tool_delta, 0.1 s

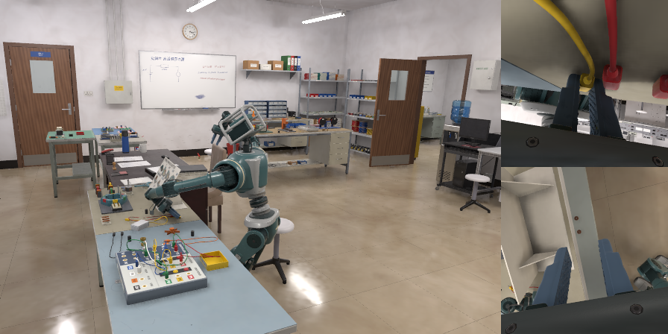R -238 445 2571, -41 90 14, 85 32 43, 30. L -424 831 2148, 76 65 -2, 3 0 100, 12. Base. Camera 846, 1 23 97, 100 -2 0

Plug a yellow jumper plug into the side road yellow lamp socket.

R500499500 L498498499500500500488 B500500500
